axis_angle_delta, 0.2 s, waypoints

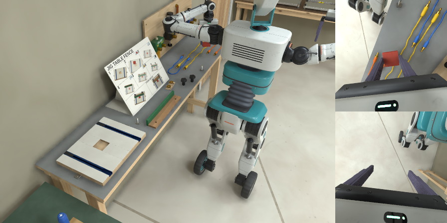R 309 -340 292, -1 0 -100, 0 100 0, 128. L 291 403 107, 0 0 -100, -63 78 0, 55. Base. Camera -1386 -355 965, 65 42 -63, 54 -84 0

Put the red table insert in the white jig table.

right position: -0.1 0.0 0.0
left position: 0.0 0.0 0.0; gripper: 4.5
base: -0.8 0.0 0.4
